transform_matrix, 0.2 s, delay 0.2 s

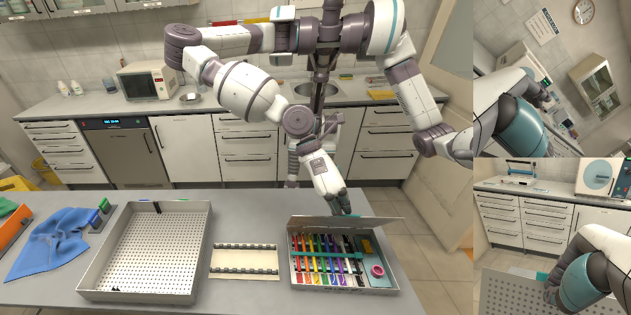R 699 23 222, -2 46 -89, 100 9 2, 0, tips 21 48 153, 26 64 155, 9 55 86. L 760 229 410, 23 -97 1, -97 -23 -12, 119, tips 21 14 152, 30 -130 154, 6 -130 154. Base. Camera 1140 -125 703, -77 -22 -60, -22 97 -8
right matrix: -0.089 0.996 -0.019 0.699 0.883 0.088 0.462 0.023 0.461 0.025 -0.887 0.222; gripper: 0.000; thumb: 0.021 0.048 0.153; index: 0.026 0.064 0.155; middle: 0.009 0.055 0.086
left matrix: -0.118 -0.966 0.229 0.760 -0.017 -0.229 -0.973 0.229 0.993 -0.119 0.010 0.410; gripper: 0.119; thumb: 0.021 0.014 0.152; index: 0.030 -0.130 0.154; middle: 0.006 -0.130 0.154
base: 0.000 0.000 0.000

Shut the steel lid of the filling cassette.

right matrix: -0.003 0.999 -0.039 0.777 0.886 0.021 0.463 0.033 0.463 -0.033 -0.886 0.160; thumb: 0.021 0.050 0.152; index: 0.026 0.063 0.155
left matrix: -0.118 -0.966 0.229 0.760 -0.017 -0.228 -0.973 0.229 0.993 -0.119 0.010 0.410; thumb: 0.021 0.013 0.152
